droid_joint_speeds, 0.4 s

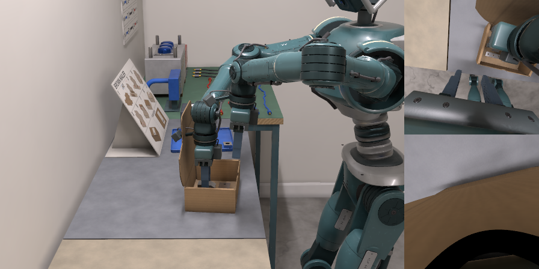R joints 86 -13 -110 55 -82 72 -106, 474 118 68, 0 0 -100, -12 -99 0, 27. L joints 119 52 -120 124 -84 73 -119, 391 205 200, 9 -1 -100, -10 -100 0, 45. Torso joints 475. Base. Camera 464 1557 727, 1 -94 -34, -100 -1 -2

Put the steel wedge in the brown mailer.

[-0.24, -0.09, -0.10, -0.24, -0.08, -0.14, -0.09, 1.00, 0.00, 0.00, 0.00, 0.00, 0.00, 0.00, 0.00, 0.60, 0.000, 0.000, 0.000, 0.000]
